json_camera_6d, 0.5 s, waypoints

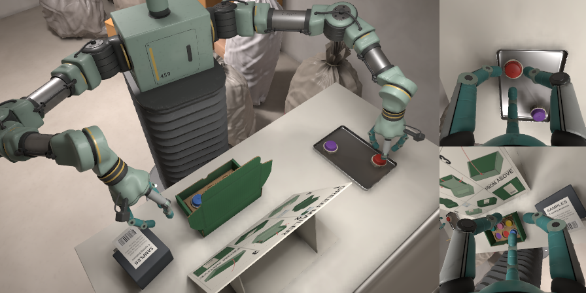R -144 159 764, 49 66 58, -80 8 59, 42, tips 0 -29 147, 25 15 147, -25 14 147. L 545 11 1056, 20 70 69, -40 70 -59, 43, tips 0 29 146, 26 -15 146, -26 -15 146. Base. Camera 937, -5 -63 -78
{"right": {"position": [-0.144, 0.159, 0.764], "rotation": [-0.341, 0.751, -0.565, -0.803, 0.080, 0.591], "gripper": 0.042, "thumb": [0.000, -0.029, 0.147], "index": [0.025, 0.015, 0.147], "middle": [-0.025, 0.014, 0.147]}, "left": {"position": [0.545, 0.011, 1.056], "rotation": [0.895, 0.151, -0.419, -0.395, 0.702, -0.593], "gripper": 0.043, "thumb": [0.000, 0.029, 0.146], "index": [0.026, -0.015, 0.146], "middle": [-0.026, -0.015, 0.146]}, "base": [0.000, 0.000, 0.000]}

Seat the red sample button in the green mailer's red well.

{"right": {"position": [-0.144, 0.159, 0.764], "rotation": [-0.341, 0.752, -0.564, -0.802, 0.080, 0.592], "gripper": 0.042, "thumb": [0.000, -0.028, 0.147], "index": [0.025, 0.015, 0.147], "middle": [-0.025, 0.014, 0.147]}, "left": {"position": [0.547, 0.038, 1.092], "rotation": [0.910, 0.210, -0.357, -0.391, 0.718, -0.576], "gripper": 0.043, "thumb": [0.000, 0.028, 0.146], "index": [0.026, -0.015, 0.146], "middle": [-0.026, -0.014, 0.146]}, "base": [0.000, 0.000, -0.001]}
